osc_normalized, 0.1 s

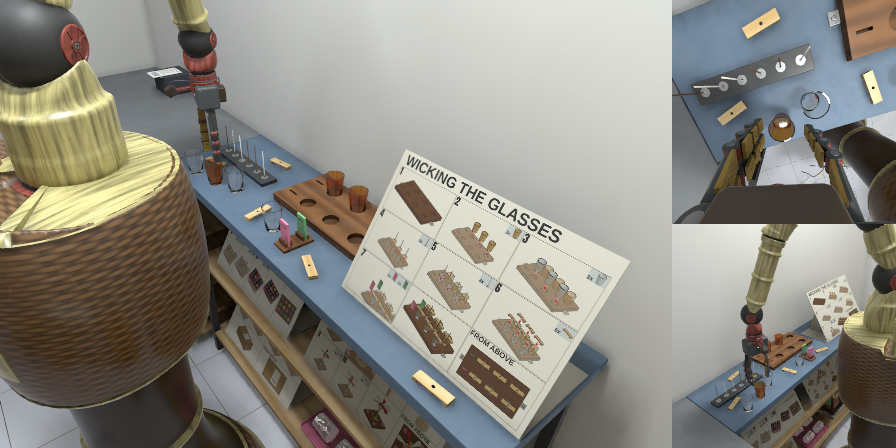R 477 220 102, 0 -1 -100, -51 -86 0, 65. Camera -273 -730 666, 66 49 -57, 60 -80 1

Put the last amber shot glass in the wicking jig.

[-0.003, 0.007, -0.016, 0.000, 0.000, 0.000, 0.01]
